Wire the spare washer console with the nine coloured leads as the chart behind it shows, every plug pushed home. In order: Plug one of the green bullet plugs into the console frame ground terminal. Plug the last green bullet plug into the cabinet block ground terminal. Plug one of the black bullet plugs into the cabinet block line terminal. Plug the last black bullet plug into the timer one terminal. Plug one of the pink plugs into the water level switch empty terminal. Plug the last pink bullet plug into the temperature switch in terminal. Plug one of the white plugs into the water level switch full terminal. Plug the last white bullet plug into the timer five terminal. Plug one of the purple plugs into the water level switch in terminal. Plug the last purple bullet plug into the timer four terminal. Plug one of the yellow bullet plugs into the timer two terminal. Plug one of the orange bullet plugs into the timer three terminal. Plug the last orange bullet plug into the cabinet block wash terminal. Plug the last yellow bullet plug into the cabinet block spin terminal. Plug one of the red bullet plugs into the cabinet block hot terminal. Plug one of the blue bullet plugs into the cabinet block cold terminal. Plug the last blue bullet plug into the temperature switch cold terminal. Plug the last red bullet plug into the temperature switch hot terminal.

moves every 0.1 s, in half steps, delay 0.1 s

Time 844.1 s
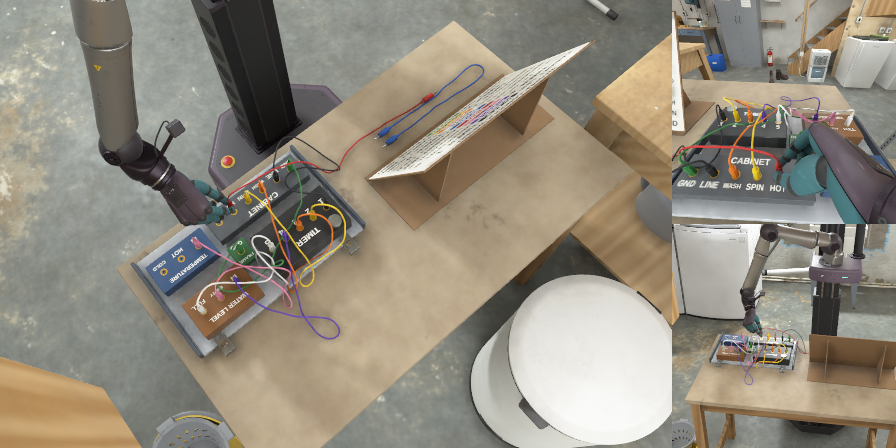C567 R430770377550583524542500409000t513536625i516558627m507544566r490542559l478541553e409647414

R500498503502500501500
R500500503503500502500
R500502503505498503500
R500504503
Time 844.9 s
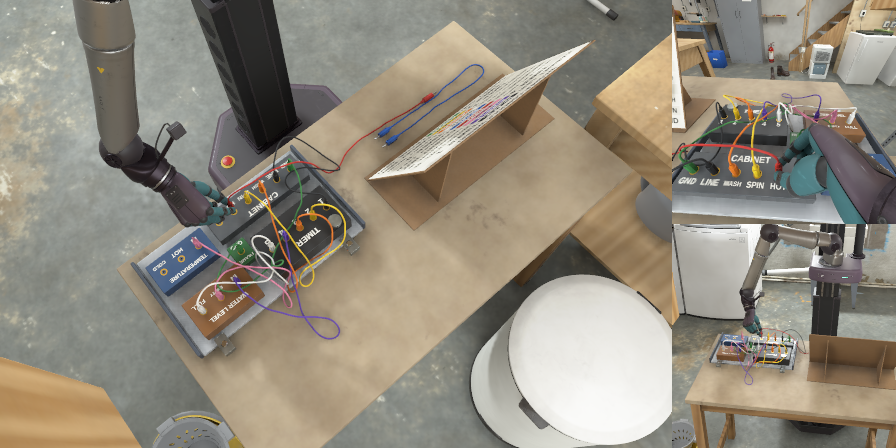C567 R430771377549583526543503410000t513536625i516558627m507544567r490541560l479540555e410647413

hold
hold
R500500503
R500502503
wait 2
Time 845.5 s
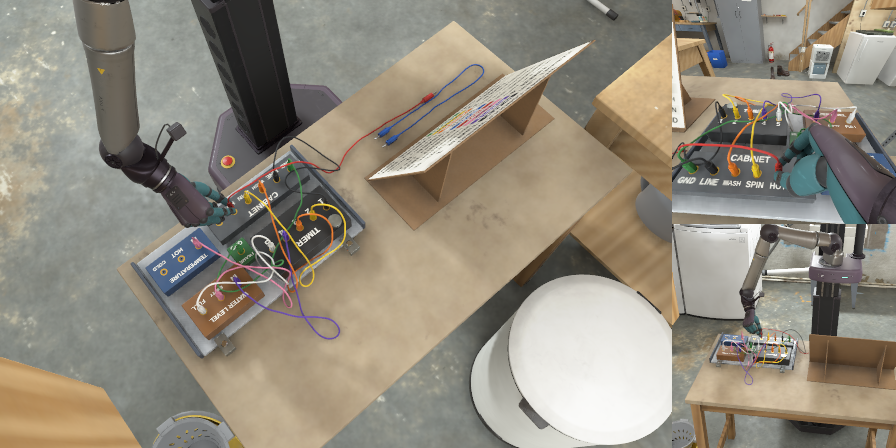C567 R430771377549583526543503410000t513536625i516558627m507544567r490541560l479540555e410648413

hold
R500502503
hold
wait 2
Rt501509498
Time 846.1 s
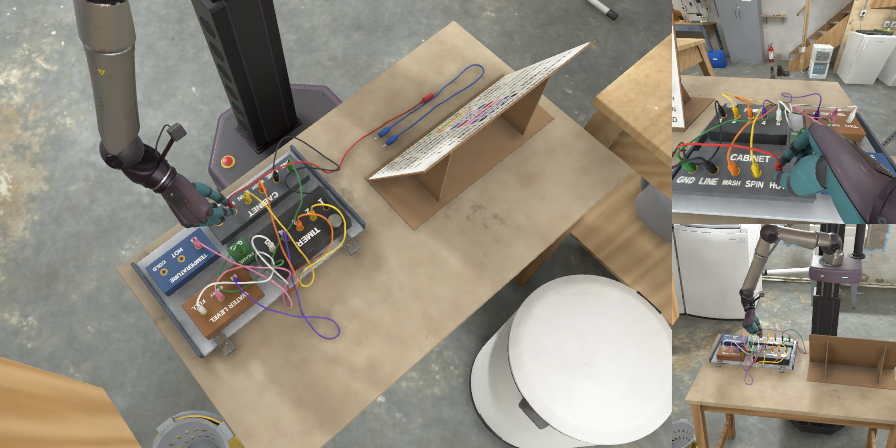C567 R430771377549583526543503410000t513536625i516558627m507544567r490541560l479540555e410648413

Rt502510497i502491497
Ri502490497m500501499r500501499l500501499
Rt501510497
Rt501508498i501491498
Rt501507498
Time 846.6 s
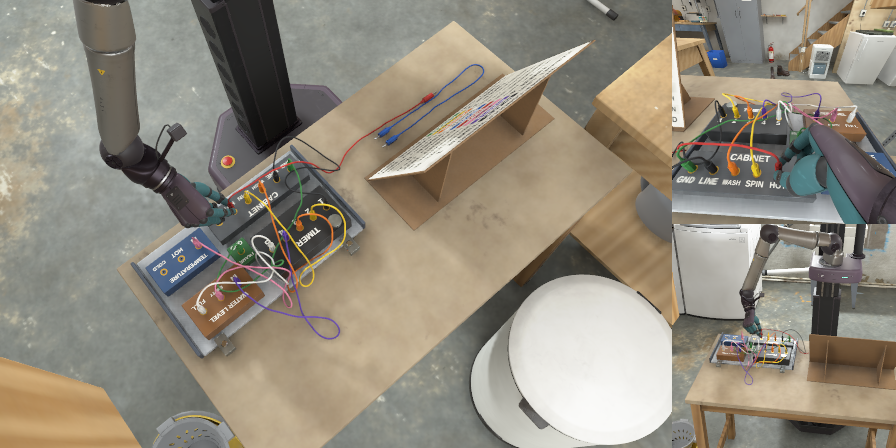C567 R430771377549583526543503410000t514537625i516558627m507544567r490542559l479541554e410648413

Rm500499501l500500501
R502502501r500499501
Rt501509497
R502502501t501510497i501490497m500500499r499500500l500500499
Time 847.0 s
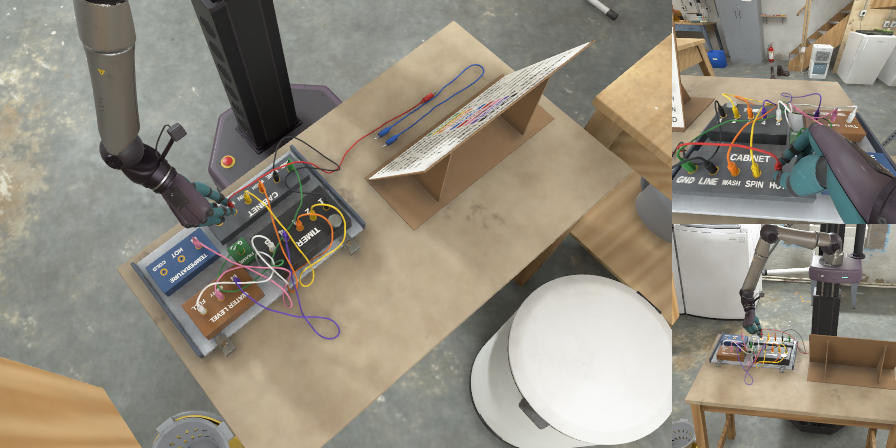C567 R430771377549583526543503410000t514536625i516558627m507544567r490541560l478541554e410648413

Ri501489497r499501498
R500502507t501511496i502489496m500501498l500500498
Rm500501498r500501498
R499500509m500501498r500501498l501501499
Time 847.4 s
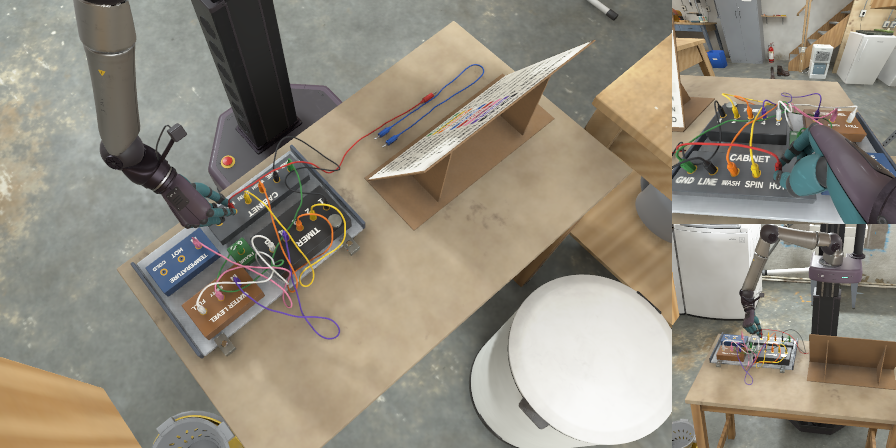C567 R430772377549583526543503410000t514536625i516558627m507544566r490542558l478541553e410648413

R499500504t501511497
hold
R502500501
R502500501
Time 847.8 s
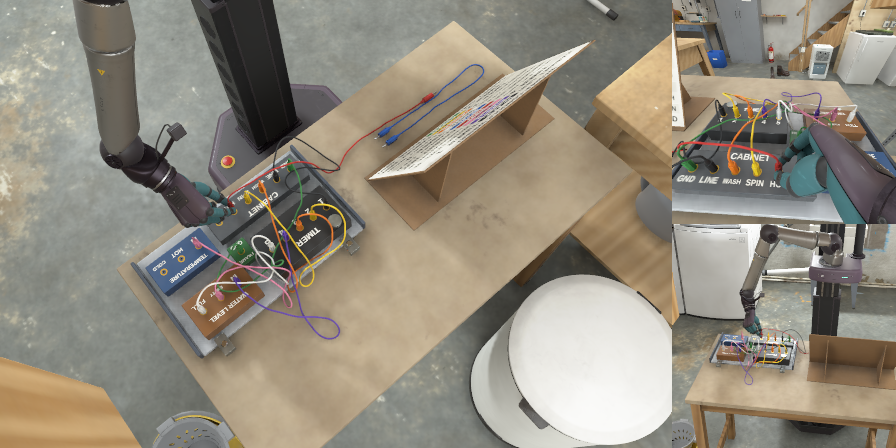C567 R430772378549583526543503410000t514537625i517558627m507545564r490543557l479542552e410648413

hold
R502500501
hold
hold
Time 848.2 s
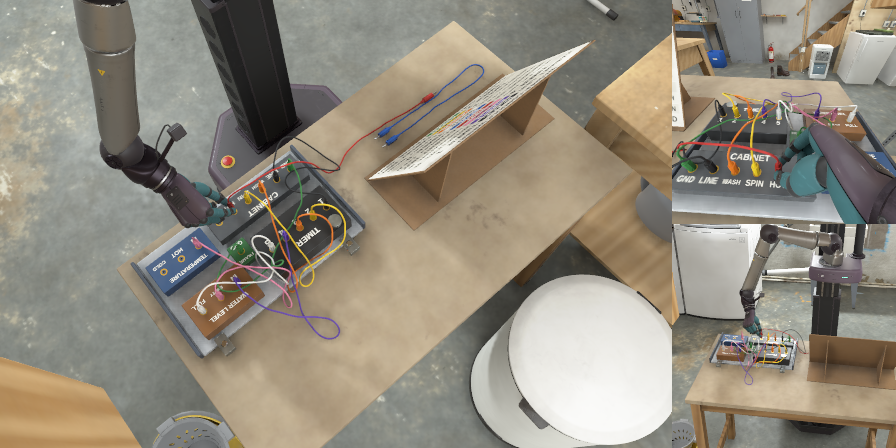C567 R430772378549583526543503410000t514537625i517558627m507545564r490543557l479542552e410648413

R503500502t502516494i501485495
Rt503520493i502481494m500500499l500500499
R504502501r500500499
R502502501i504480493m500500499
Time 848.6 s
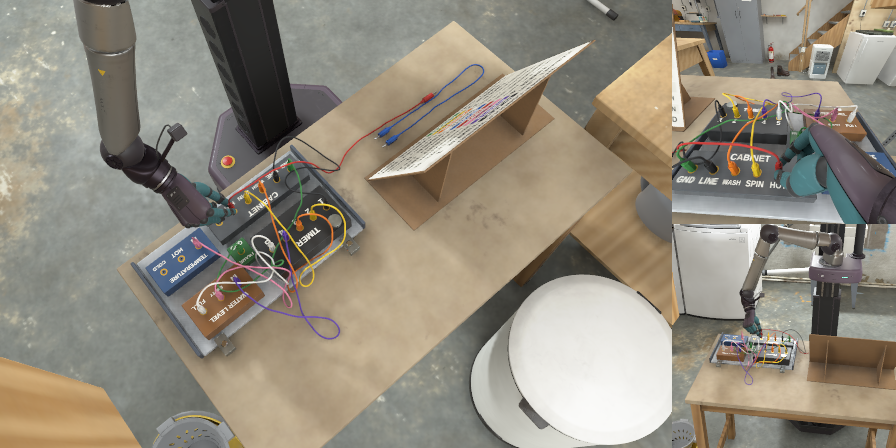C567 R430772377549583526543503410000t514538624i515558627m507545564r490543557l478542552e410648413

Rt502517493i504479492
R498502503
hold
R501502506
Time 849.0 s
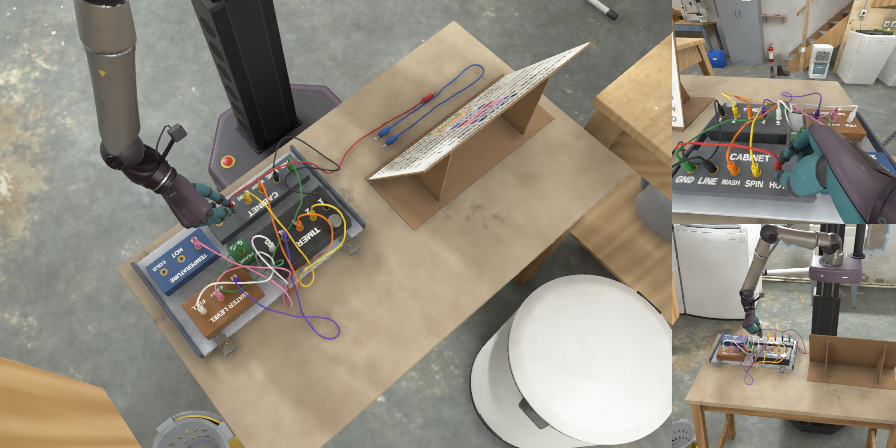C567 R430772377549583526543503410000t514538624i519558627m507545563r490543556l478542551e410649413

R502502504
hold
Rt504518494i500481493
hold
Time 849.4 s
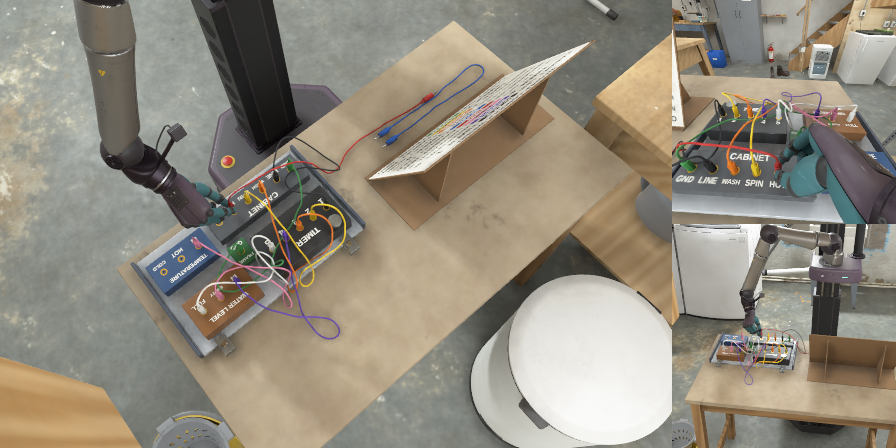C567 R430772377549583526543503410000t513538624i519557627m507545563r490543556l478542551e410649413

hold
hold
hold
R503502502
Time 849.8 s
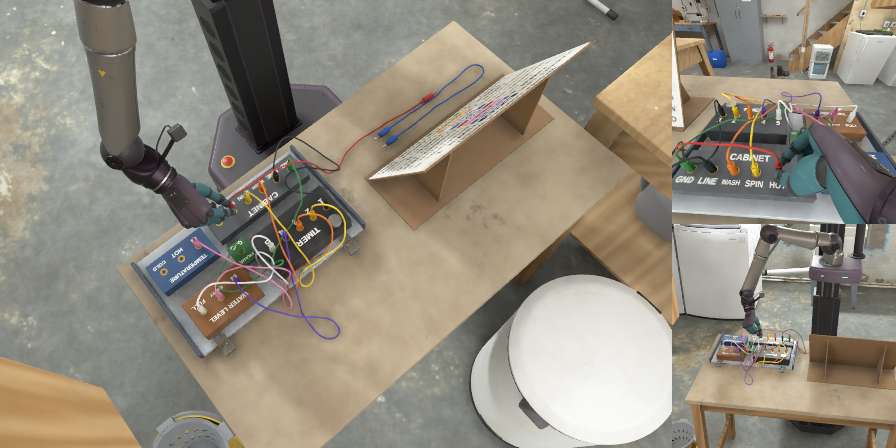C567 R430772377549583526543503410000t514538624i515558627m507545563r490543556l478542551e410649413

hold
R504502501
hold
R502502501
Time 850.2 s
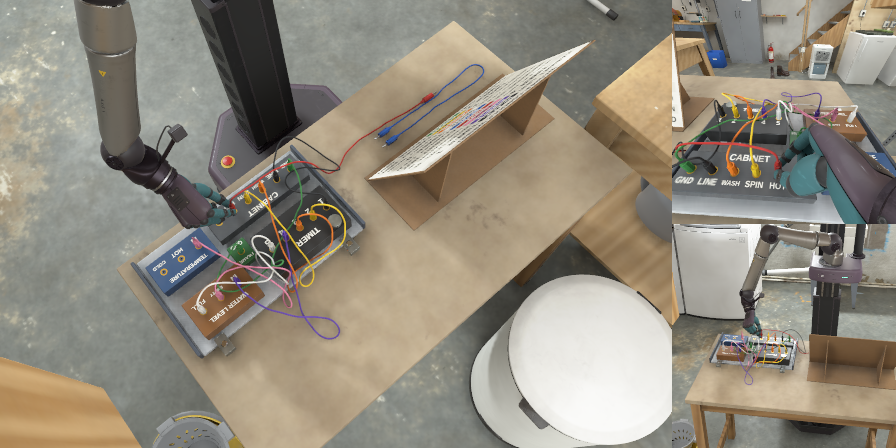C567 R430772377549583526543503410000t514538624i516558627m507545563r490543556l478542551e410649413

R499502502
R499502504
R501502506
hold
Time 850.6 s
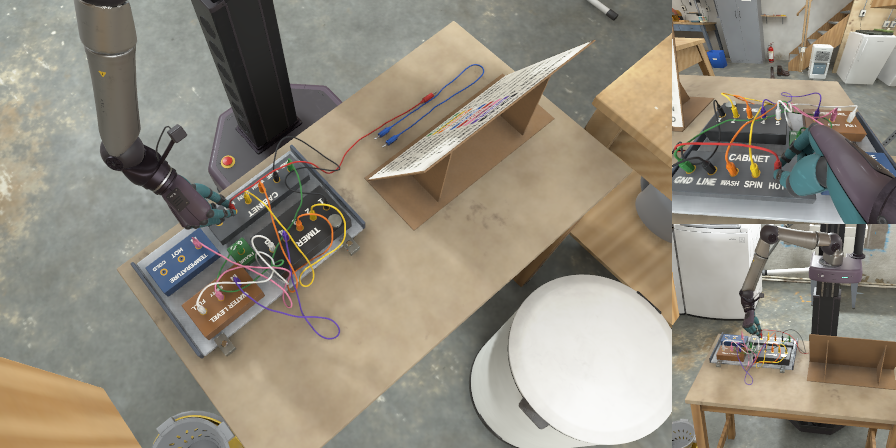C567 R430772377549583526543503410000t515538624i516558627m507545563r490543556l478542551e410649413

R502502504
hold
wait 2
Rt501518494
R504502505
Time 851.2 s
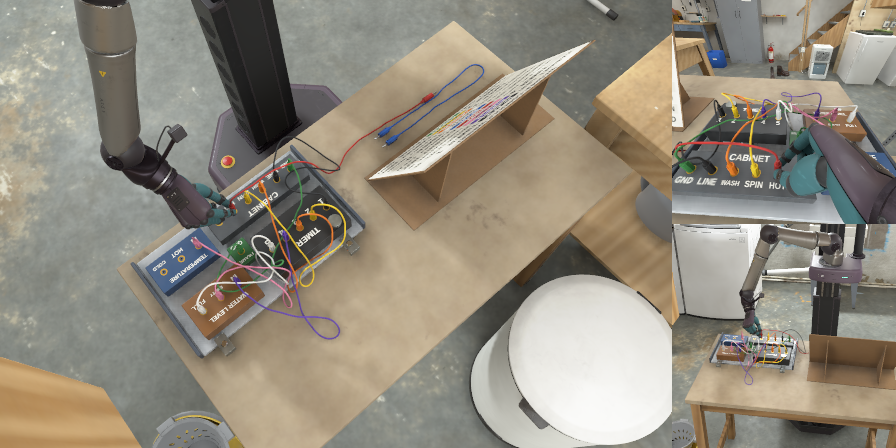C567 R430772377549583526543503410000t515538624i516558627m507545563r490543556l478542551e410649413

R502504504
Re493502503
R500504503
R498502503
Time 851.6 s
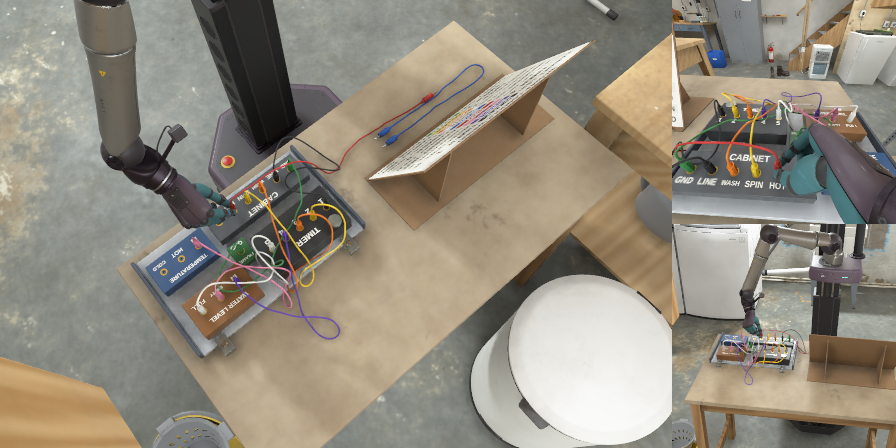C567 R430772377549583526543503410000t515538625i515558627m507545563r490543556l478542551e410649413

R499502504
R501500506
R502500504
hold
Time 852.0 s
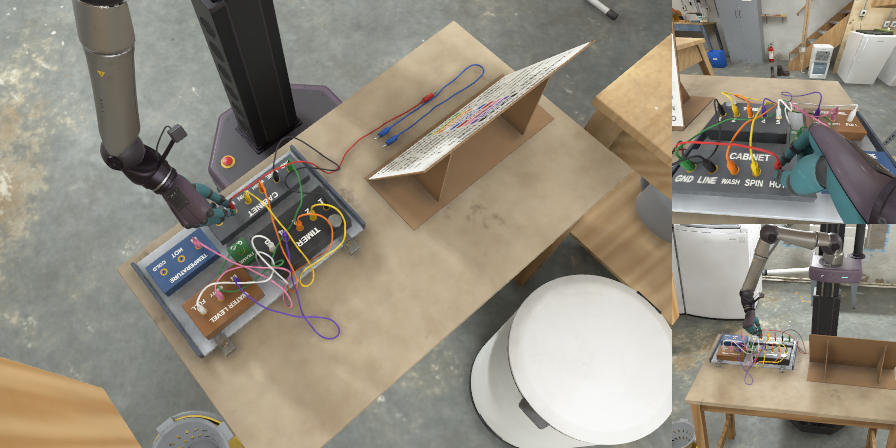C567 R430772377549583526543503410000t514538625i515558627m507545563r490543556l478542551e409649413

hold
hold
hold
R502504504t502525489i505473489
R501508506t503528487i506470486
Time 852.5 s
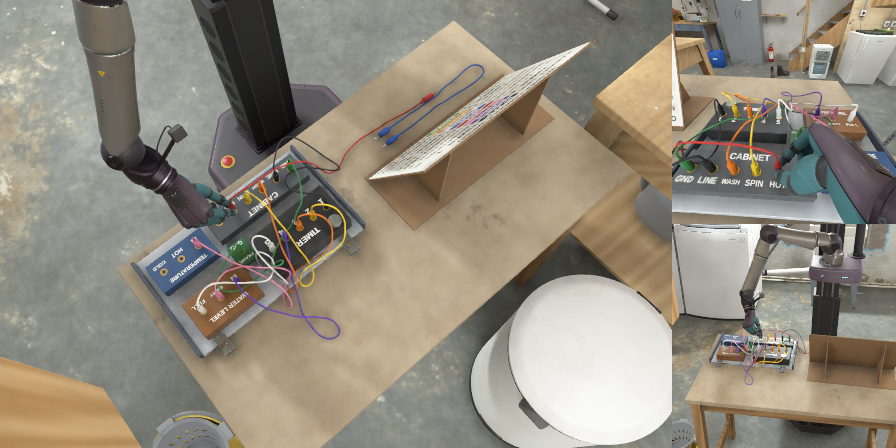C567 R430772377549583526543503410000t514538625i515558627m507545563r490543556l478542551e409649413

R503510507i506469486
R503512507
R503514507
R503516507
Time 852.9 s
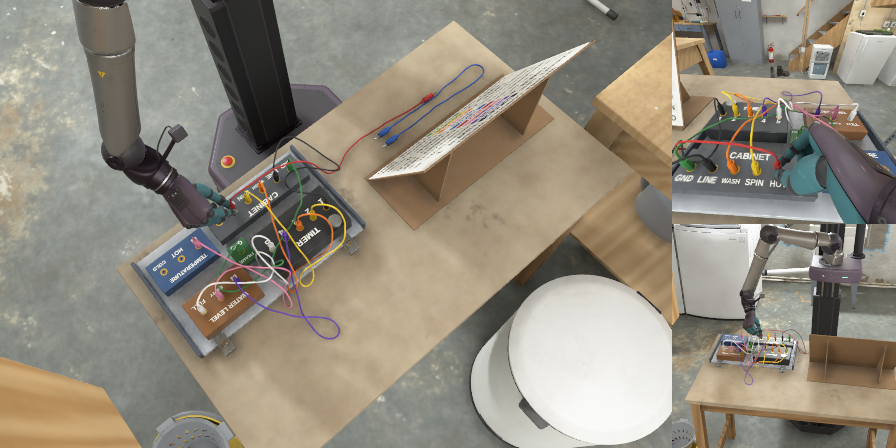C567 R430773378549583526543503410000t513539624i516558627m507545563r490543556l478542551e409650413

R503516507
R503516507
R503516507502500501500
hold
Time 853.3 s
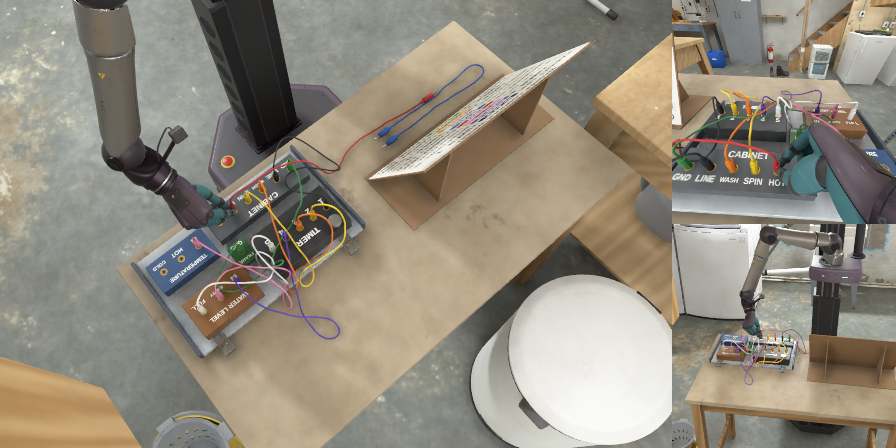C567 R429774377549583525542502410000t509549620i516554626m507545563r490543556l478542551e409651413

Rt508515493i505472486
hold
hold
hold
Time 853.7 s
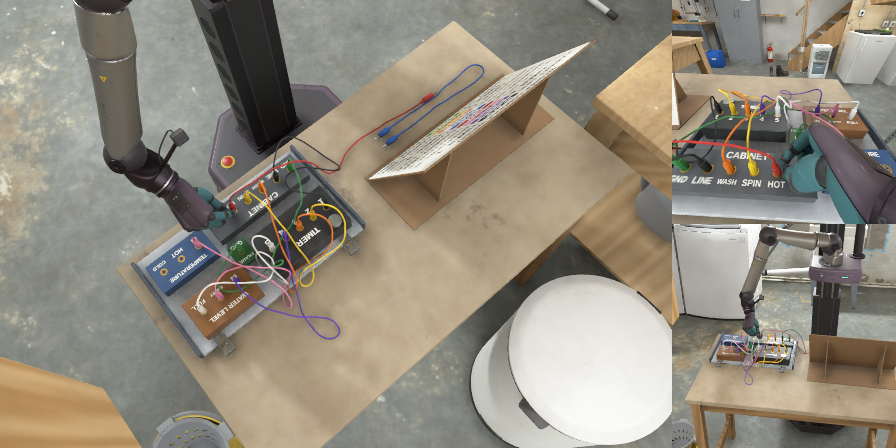C567 R430775377549583525542503409000t509550620i517553626m507545563r490543556l478542551e409651413

R501502508i505472486
R502500504t508514493
R502498504t507506497i503481491m500500502r500500502l500499501
Rt506492502i500498497m500497504r500497504l501497503
Rt506482504i498510500m500498508r500498508l501498507
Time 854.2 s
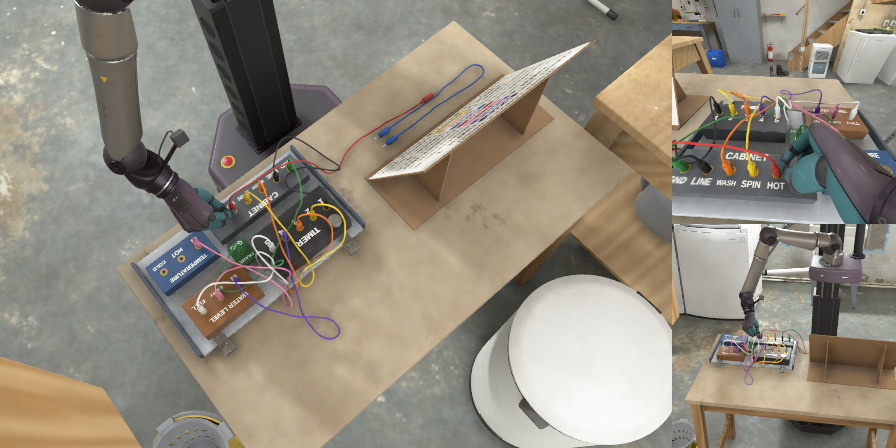C567 R430775376549583526543503410000t509549620i517552625m507545564r490542557l478541552e410651413

Rt506482504i499511500m499499507
Rt506481505i499509501m499501505l500500504
Rt506487503m500501503r500500502l500500502
Rt502495501m500500502r500500502
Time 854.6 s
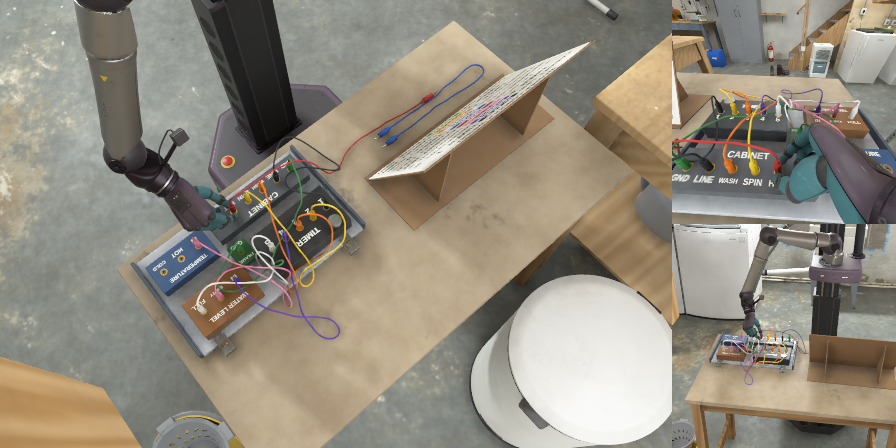C567 R430775377549583526543503410007t514531624i516563625m506543572r490541565l479539558e410651413

Rt501500500
Rt499502500m500500501
Rt499502500
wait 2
R500488503501500496500
R501476506499502492500
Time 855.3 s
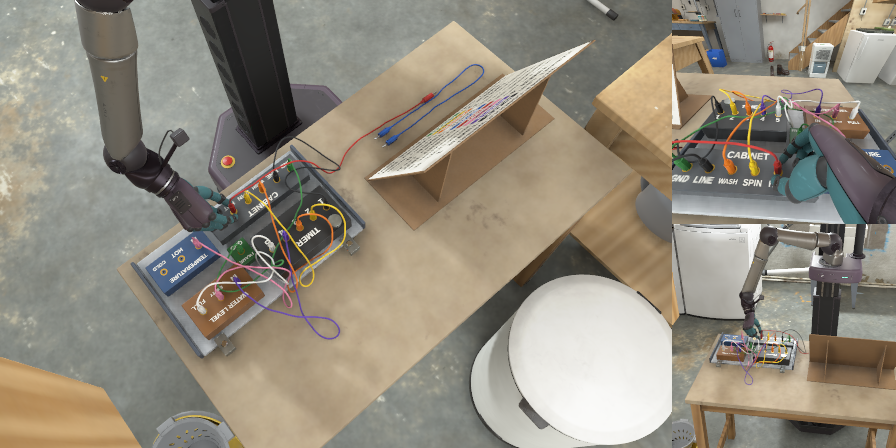C567 R430775377549583526543503410009t515529625i516563626m506543574r490541566l479539559e410651413

R501468508499502487500
R503466510499502487500
R503476507
R502486504
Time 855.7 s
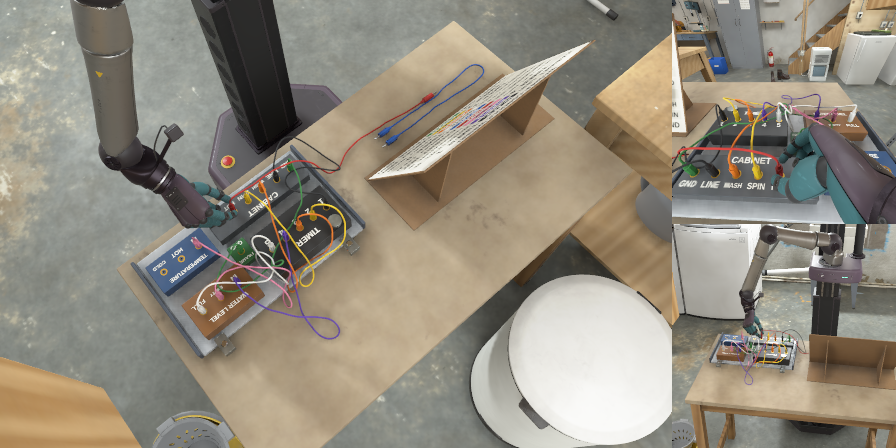C567 R430771378554580526542501409009t515530625i516563626m506543574r490541566l479539559e408650414

hold
Rt500506500i500495500
hold
Rt500506500i501494500
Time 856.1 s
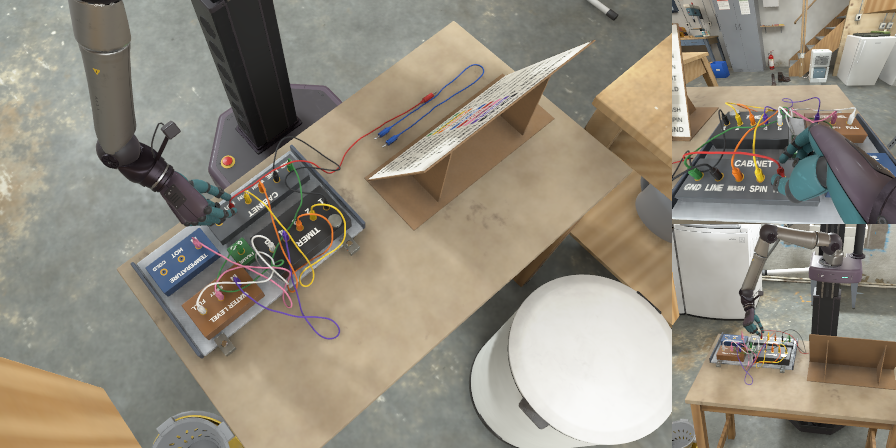C567 R431769378555579526542500409007t515531625i515563626m506543574r490541566l479539559e408649414

Rt500506500i501494500
Rt500505500i501494500
Rt500506500i501494500
Rt500504498i500496498
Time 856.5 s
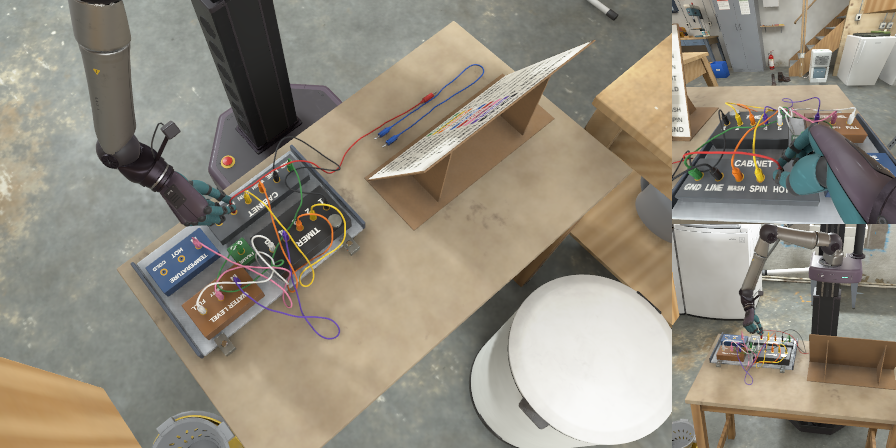C567 R431769378555579526542500409000t515537625i516556626m506543574r490541566l479539559e408649414

Rt500508496i501492496m500500498r500500498l500500499
Rt501516494i502484494m500500497r500500497l501500497
Rm500500497
Rt501515496m500500497r500500497l501501497
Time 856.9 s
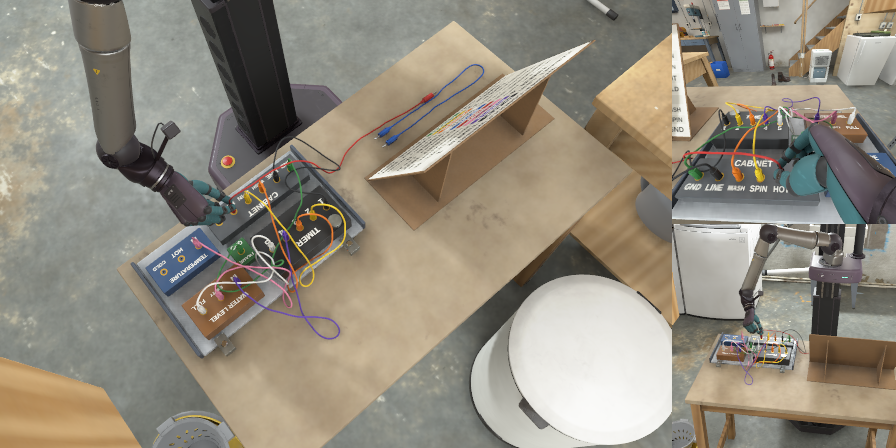C567 R431769378555579526542500409000t515538624i516555625m506544573r490541564l479539558e408649414

R500502503m500500497r500500497
R500508503m500500497l500500498
R502512501m500500497r500500497l500500498
R500514503
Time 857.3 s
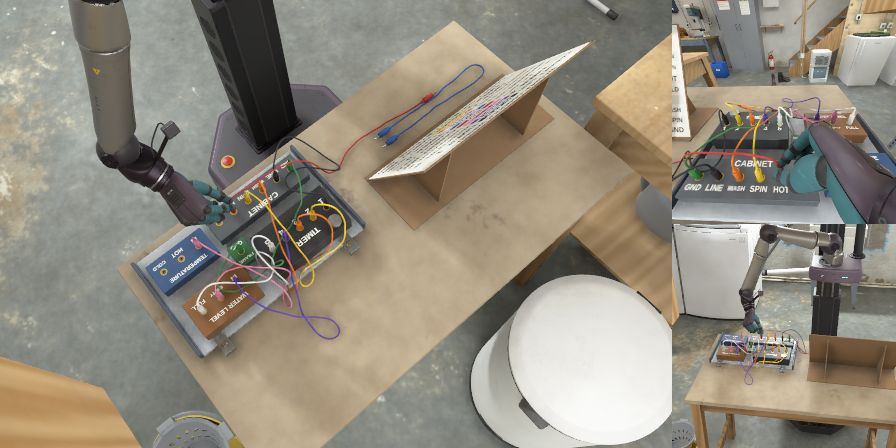C567 R431769378556579526542500409000t515539625i516554626m506544569r490540561l479540555e408649414

Rm500500497r500501497l500501498
hold
R500510503m500500497r500501498l500501498
hold
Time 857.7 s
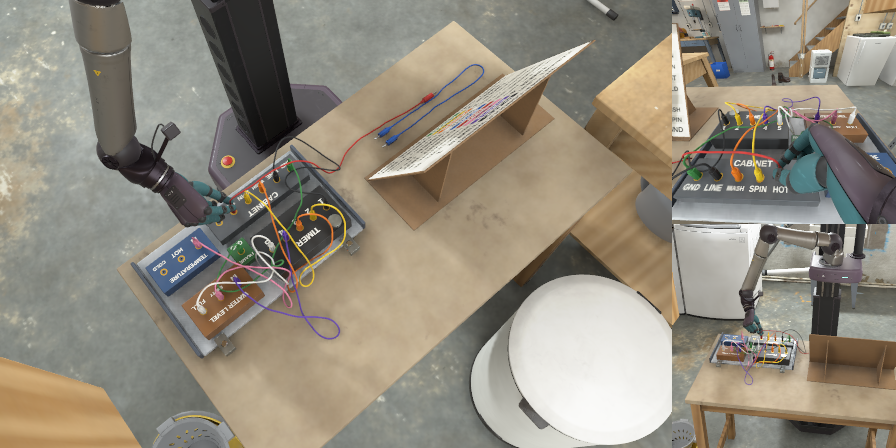C567 R431770378556579526542500409000t516538625i516554626m506544565r490541558l478541553e408650414

hold
R502510504m500501499r500501499l500501499
R502512504
R502512504
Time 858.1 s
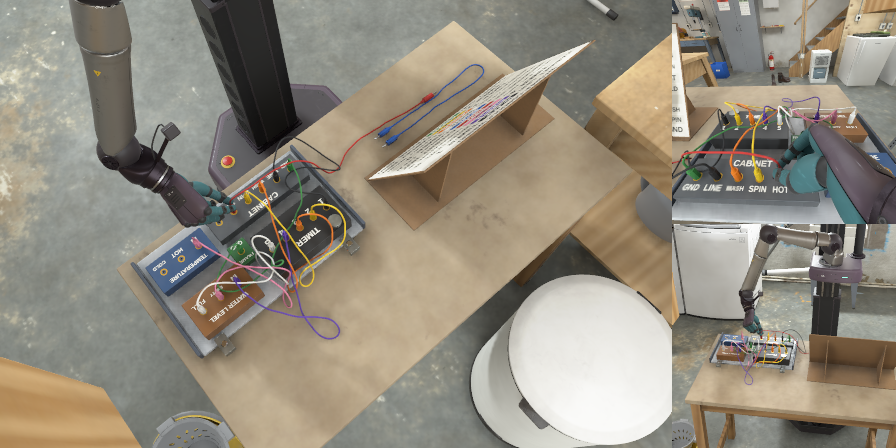C567 R431770377556579526542500409000t516538625i516554626m506544564r490542557l478541551e408650414

R502510504
R502510504
R502512504
hold
R502512504
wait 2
R502514504
hold
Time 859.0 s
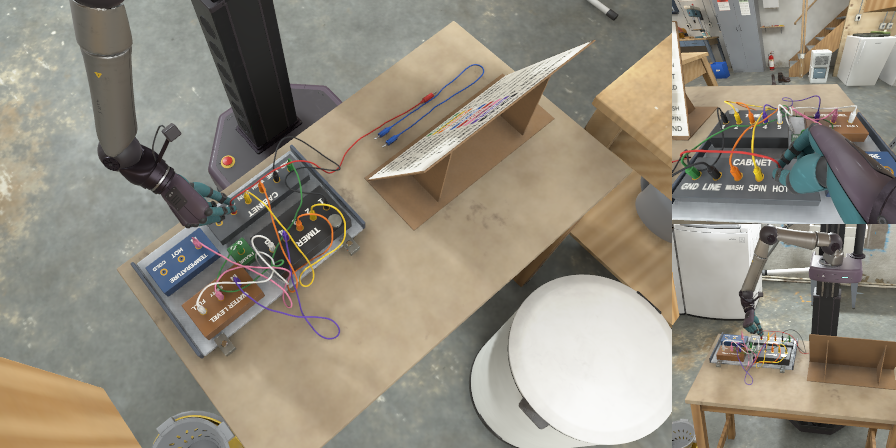C567 R431771377556579525542500409000t517538625i516554626m506545563r490542556l478542551e408651414

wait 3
R502504504
R502498504i502487495r499501500
R500496503t499509496i501492497m500500502r500500501l500499501
Rt499499498i500503499m500500504r500499504l501498505
Rt499492499i499510499m500498508r500499506l501498506
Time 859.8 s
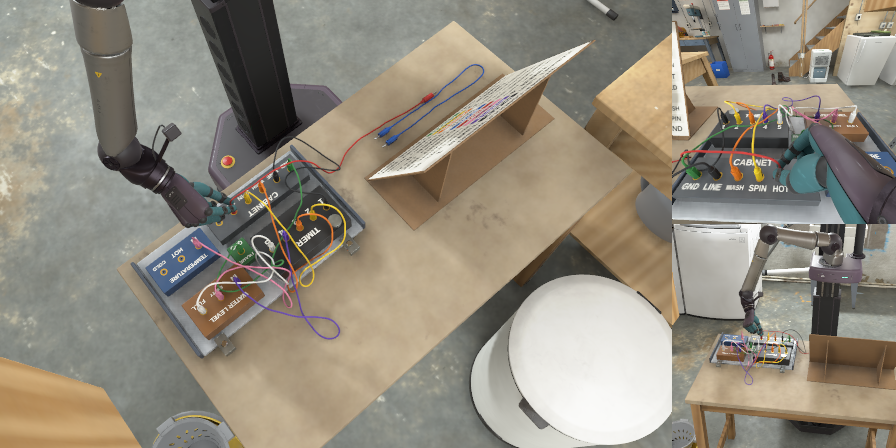C567 R431771378556579526542500409000t516538625i516554626m506545563r490543556l478542551e408650414

R502498501t500491500i499511500m500499508r500499505l501498507
Rt500491500i499509500r500500502
Rt500496500i499503500r500500502
Rt500499500m500500502r500500502l500500501
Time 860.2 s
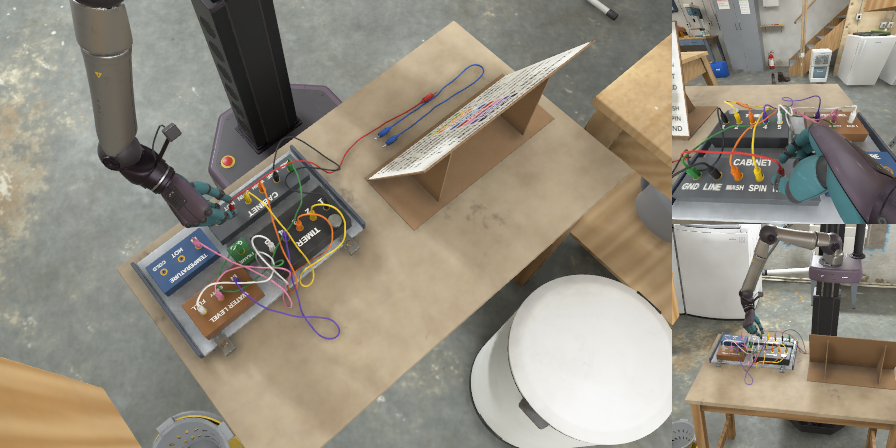C567 R431771377555579526542500409010t515529624i515564625m507543572r490541563l479539558e408650414

hold
Rr500500502
Rr500499501
Rr500499501
Rr500499501
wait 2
R494484501
R488466496e494478508
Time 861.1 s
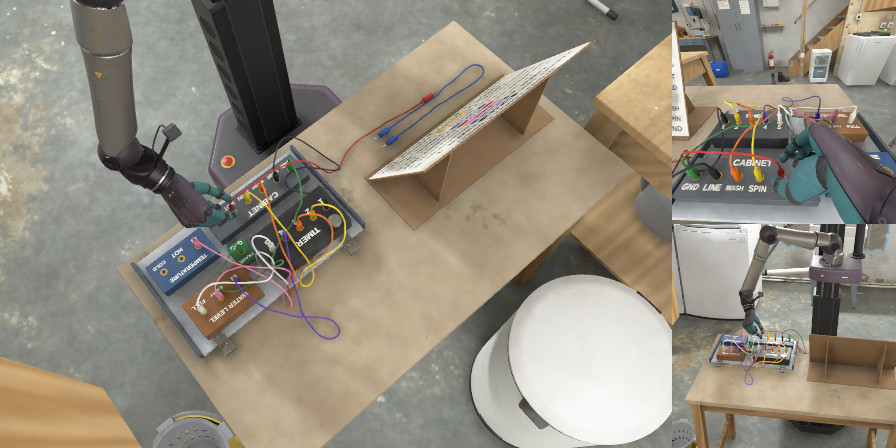C567 R431770377555579526542500409011t515528624i515565625m507543574r490540566l479539559e408650414

R481442492
R483428493
R504424501505498506500
R532432513511496512500
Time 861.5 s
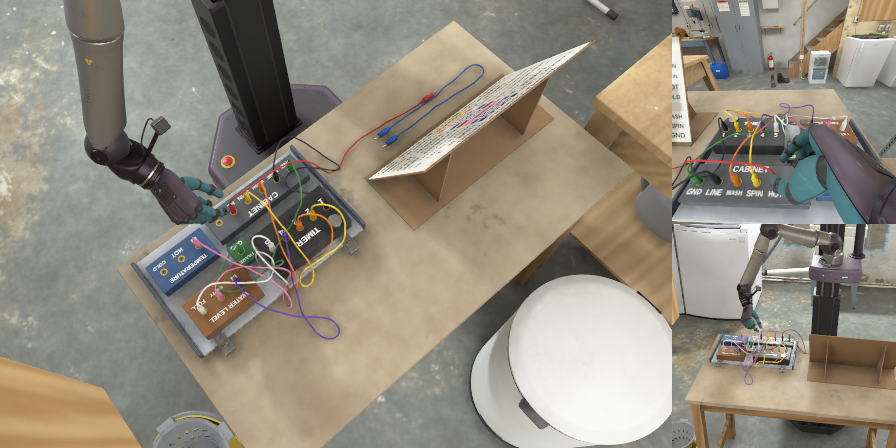C567 R428761376555579526542500409011t515528624i515565625m507543574r490540566l479539559e408644415

R564454523517494524500
R586478534521492532500e603426499
R599494540521490539500e618434500
R604502547519490543500e625442503
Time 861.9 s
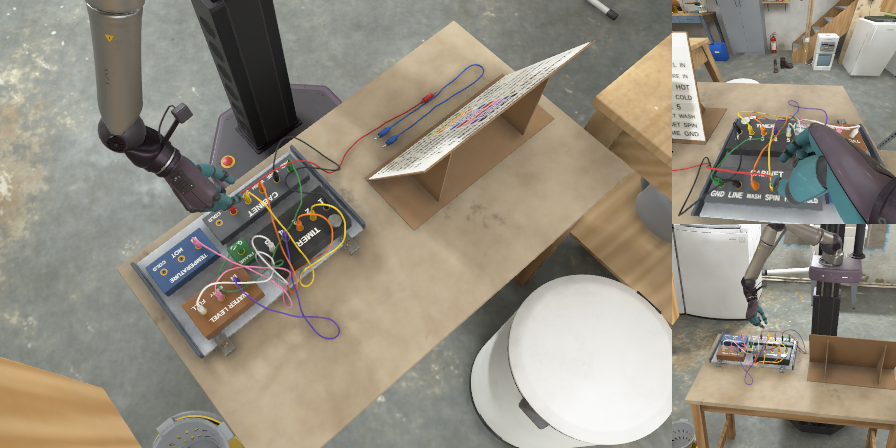C567 R438754380543583535544515411011t515528624i515565625m507543574r490540566l479539559e420631416

R606504551515488545500e632446510
R604504554509488546500
R602504557505488545500
R597504561499486546500
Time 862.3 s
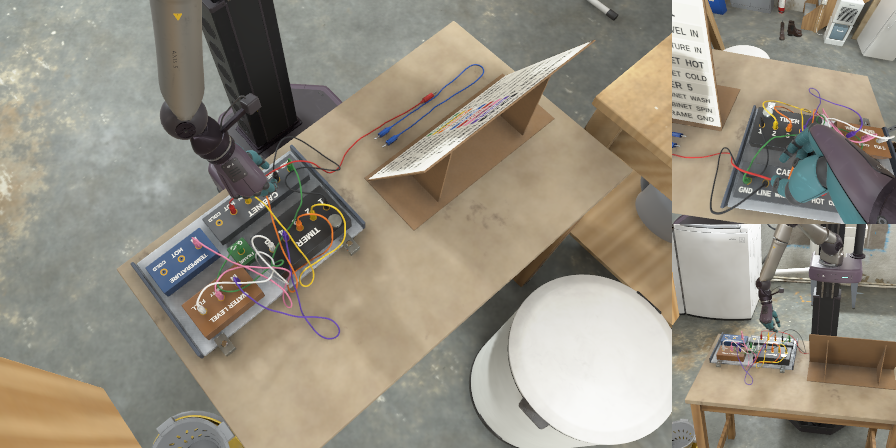C567 R455756388518588545543534416011t515528624i515565625m507543574r490540566l479539559e442622417

R595504563495486545500
R593504563490484545500
R590506563486484544500e624480556
R585506563483482542500
